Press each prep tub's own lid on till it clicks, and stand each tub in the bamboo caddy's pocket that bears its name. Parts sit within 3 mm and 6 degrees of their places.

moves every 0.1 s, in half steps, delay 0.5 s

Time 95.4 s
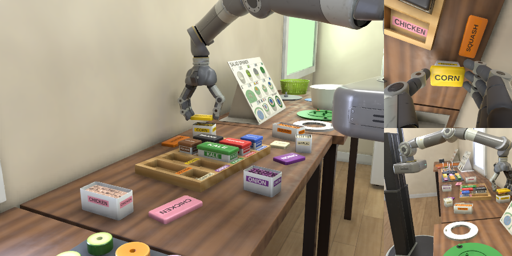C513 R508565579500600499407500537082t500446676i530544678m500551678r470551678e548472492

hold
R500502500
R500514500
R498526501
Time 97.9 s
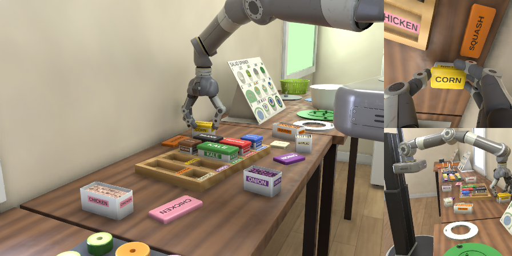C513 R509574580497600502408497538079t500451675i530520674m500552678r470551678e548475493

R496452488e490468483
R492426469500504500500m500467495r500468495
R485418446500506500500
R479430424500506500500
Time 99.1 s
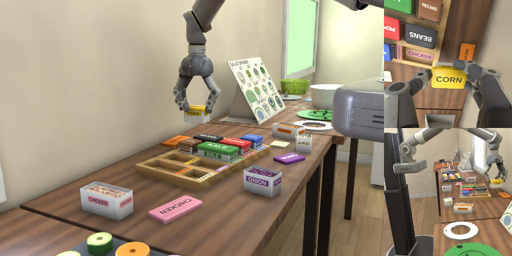C513 R501553552497600502412496547079t500452675i530520674m500554678r470553678e541443469

R471498397500508500500e491472434
R473504399500510500500
R475512405497510500500
R479518424497506500500
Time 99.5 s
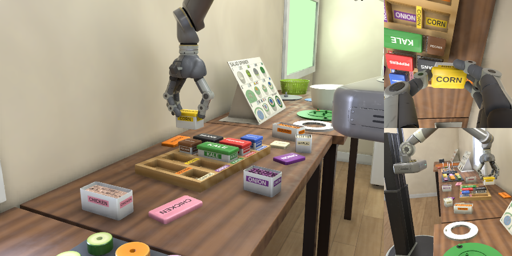C513 R495553529498600502416497554079t500452675i530520674m500554678r470553678e538433453

R485522449499504498500
R494516475
hold
R500498500498500501500
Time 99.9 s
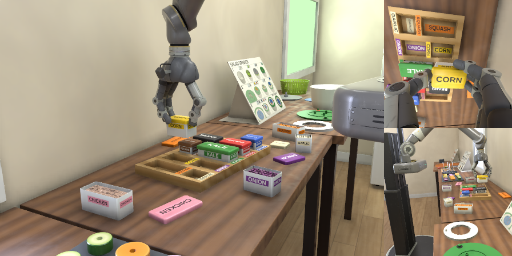C513 R489554506498600502420497560079t500452675i530520674m500554678r470553678e536428439

hold
R500502500
R503524498
R505546496
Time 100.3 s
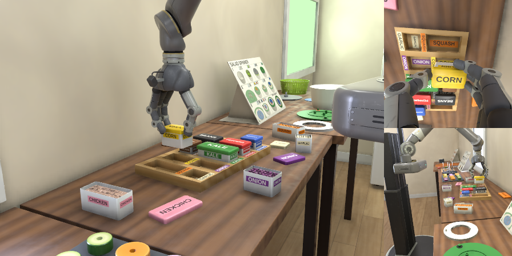C513 R487558499498600502421498561079t500452675i530520674m500554678r470553678e535428435

R504550499
R503542500
R500536500
R500534500t500532493m500475497r500476497
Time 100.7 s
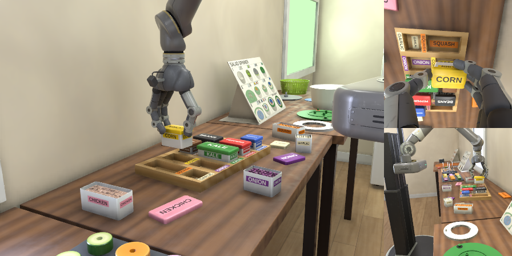C513 R487560499498600501421498561079t500452675i530520674m500554678r470553678e534429436

R502520499t500511499m500491500r500492500
Rt500499500i500501500m500501500r500501500
R500500500t500498500i500502500m500502500r500502500
R499500498500500500500t500497500i500504500m500503500r500502500
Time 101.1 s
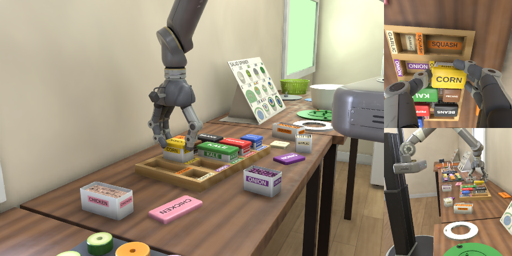C513 R487570499498600501421498561079t500452675i530520674m500554678r470553678e531434439

Rt500497500i500505500m500504500r500503500
Rt500491500i500521503m500508500r500509500
Ri500530504m500505500r500506500
Rt500495501i500527503m500501500r500502500
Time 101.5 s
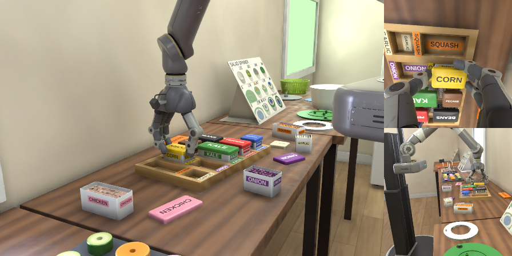C513 R487572499498600501421498561083t500450675i530520674m500556678r470555678e530435440

R501500502i500516501m500496500r500497500
Ri500507501m500494500r500494500
Ri500503500m500494500
Ri500502500
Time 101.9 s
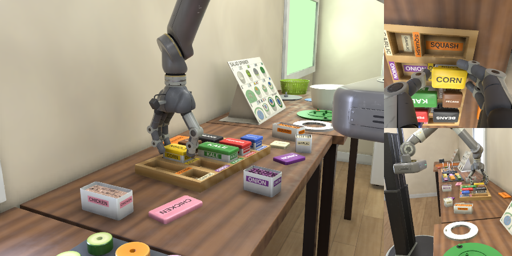C513 R487572498498600501421497561096t500443675i530539677m500563678r470562678e530435440

hold
hold
R500482500
R500464497e509482481
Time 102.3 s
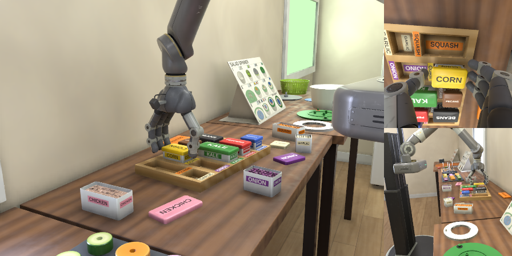C513 R487572499498600501421498561093t500442676i530555678m500558678r470558678e530435440

R503460473
R501468444500502500500t500503500i500496500m500496500r500496500
R501482420500504500500t500511500i500488500m500489500r500489500
R502494404499504498500i500488500m500488500r500488500
R503498399500504497500t500511500i500489500m500489500r500489500
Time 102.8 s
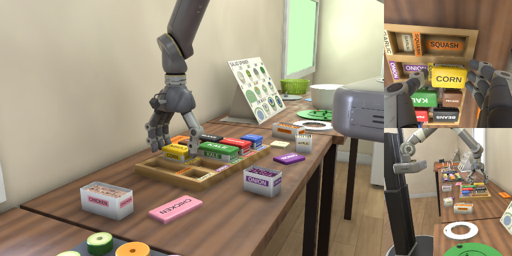C513 R487570499498600501421497561091t500442676i530556678m500556678r470557678e531433438

R504500398502506499500t500504500i500495500m500495500r500495500
R504500398500506500500t500505500i500497500m500497500r500496500
R503500399497504500500t500503499m500498499
R503500399499504498500t500512498i500494499m500493499r500493499
